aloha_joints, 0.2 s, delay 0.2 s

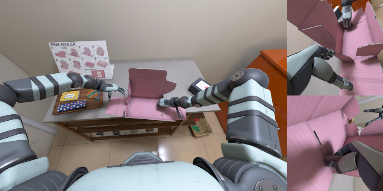R joints 102 31 14 102 -26 7 -119, 489 -165 815, 43 -2 -90, 17 98 5, 0, tips 12 31 104, 17 40 104, 3 42 103, -10 43 101. L joints 107 42 48 94 19 -21 -88, 511 142 923, -9 -9 -99, -46 89 -4, 81, tips 13 11 103, 18 -89 104, 3 -90 105, -11 -90 102. Torso joints 774. Base. Head -4 56. Camera 120 -3 1496, 56 -4 -83, -7 -100 0
[1.863, 0.730, 0.839, 1.645, 0.329, -0.368, -1.544, 1.00, 0.013, 0.011, 0.103, 0.018, -0.089, 0.104, 0.003, -0.090, 0.105, -0.011, -0.090, 0.102, 1.782, 0.546, 0.241, 1.772, -0.458, 0.127, -2.084, 0.00, 0.012, 0.031, 0.104, 0.017, 0.040, 0.104, 0.003, 0.042, 0.103, -0.010, 0.043, 0.101, 0.774, 0.000, 0.000, 0.000, -0.070, 0.976]

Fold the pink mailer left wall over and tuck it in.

[1.870, 0.712, 0.842, 1.694, 0.414, -0.123, -1.290, 1.00, 0.013, 0.011, 0.104, 0.019, -0.089, 0.104, 0.003, -0.090, 0.105, -0.011, -0.090, 0.102, 1.743, 0.538, 0.245, 1.731, -0.456, 0.114, -2.077, 0.00, 0.016, 0.057, 0.091, 0.016, 0.027, 0.097, 0.004, 0.038, 0.101, -0.010, 0.040, 0.100, 0.773, 0.000, 0.000, 0.000, -0.069, 0.976]
